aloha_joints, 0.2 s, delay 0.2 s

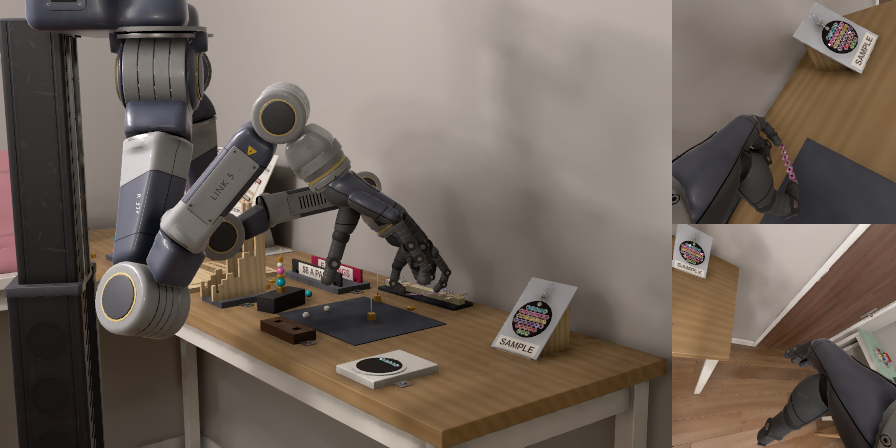R joints 95 24 -56 129 41 -103 -12, 348 -349 252, 0 0 -100, 100 0 0, 96, tips 15 -12 123, 21 106 124, 4 106 125, -13 107 122, -28 104 102. L joints 12 14 5 84 11 -63 -20, 531 287 60, 0 0 -100, -100 2 0, 36, tips 15 -12 114, 15 -82 115, 6 -44 63, -10 -41 57, -22 -41 52. Torso joints 732. Base. Camera 182 -1493 528, 10 98 -18, 99 -11 -2
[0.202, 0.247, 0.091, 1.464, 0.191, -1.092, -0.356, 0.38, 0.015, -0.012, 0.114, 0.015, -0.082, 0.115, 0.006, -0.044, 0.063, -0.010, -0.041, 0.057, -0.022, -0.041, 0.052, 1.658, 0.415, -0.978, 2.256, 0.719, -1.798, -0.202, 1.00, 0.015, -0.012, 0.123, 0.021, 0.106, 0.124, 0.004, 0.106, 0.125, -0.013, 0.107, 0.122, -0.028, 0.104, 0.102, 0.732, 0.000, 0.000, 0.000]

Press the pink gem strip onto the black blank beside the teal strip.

[0.122, 0.158, 0.008, 1.567, 0.302, -1.145, -0.502, 0.22, 0.015, -0.018, 0.113, 0.016, -0.075, 0.114, 0.006, -0.045, 0.063, -0.010, -0.041, 0.057, -0.022, -0.042, 0.051, 1.658, 0.415, -0.978, 2.255, 0.719, -1.797, -0.202, 1.00, 0.015, -0.012, 0.123, 0.021, 0.106, 0.124, 0.004, 0.106, 0.125, -0.013, 0.107, 0.122, -0.028, 0.104, 0.102, 0.732, 0.000, 0.000, 0.000]
